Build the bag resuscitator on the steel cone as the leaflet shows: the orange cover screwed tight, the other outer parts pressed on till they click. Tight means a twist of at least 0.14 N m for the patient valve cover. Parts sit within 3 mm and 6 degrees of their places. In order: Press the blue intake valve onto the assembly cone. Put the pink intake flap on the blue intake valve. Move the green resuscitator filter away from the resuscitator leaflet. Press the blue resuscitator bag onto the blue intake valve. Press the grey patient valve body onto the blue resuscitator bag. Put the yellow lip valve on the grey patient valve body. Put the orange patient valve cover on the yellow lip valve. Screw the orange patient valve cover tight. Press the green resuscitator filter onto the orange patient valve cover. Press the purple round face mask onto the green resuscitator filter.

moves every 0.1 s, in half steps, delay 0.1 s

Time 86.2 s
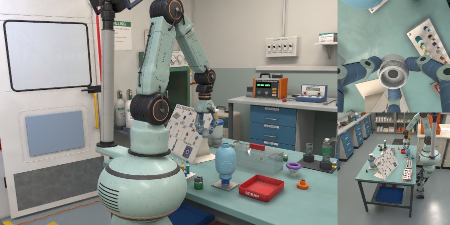C510 R540580583499600501406499534035t500474646i522513646m478513646e499454545

R551440430497526499500
R554444431497524499500
R554454431497520499500
R551468433498518501500
R538498448498512501500
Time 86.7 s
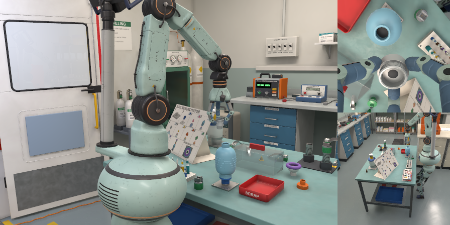C510 R554566564499600501416499554035t500474646i522513646m478513646e491451535

R524522469497508499500
R511522490
R504508498
hold
hold
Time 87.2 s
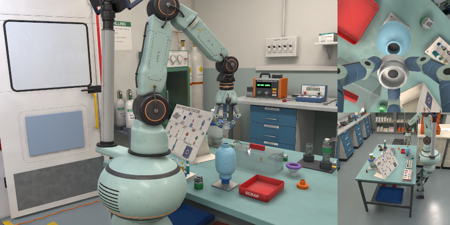C510 R559568558499600500419499558035t500474646i522513646m478513646e495452536

R499526498499500498500
R497550499
R497550499499500498500
R499538498
R499528498
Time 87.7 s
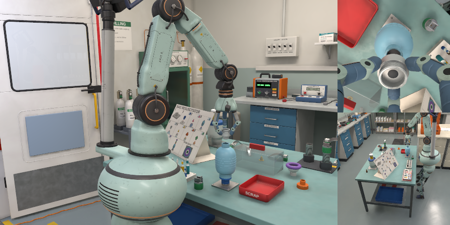C510 R558577558500600499419501558035t500474646i522513646m478513646e500453538

R500522500
R500518500
R500514500
R500508500
hold
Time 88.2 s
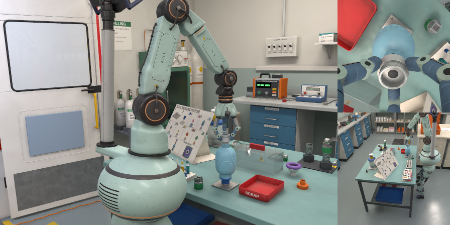C510 R558582558500600499419501558035t500474646i521513646m478513646e504454540

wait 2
R500508500
R500516500
R500520500
R500520500
R500522500
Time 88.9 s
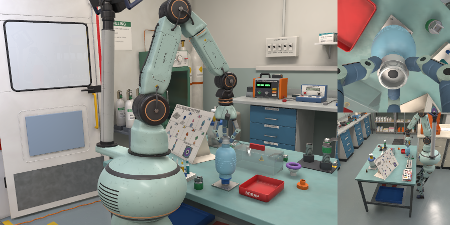C510 R558585558501600499419501558035t500474646i521513646m478513646e506455541

R500528500
hold
hold
R499516498
R499506498
R500500500
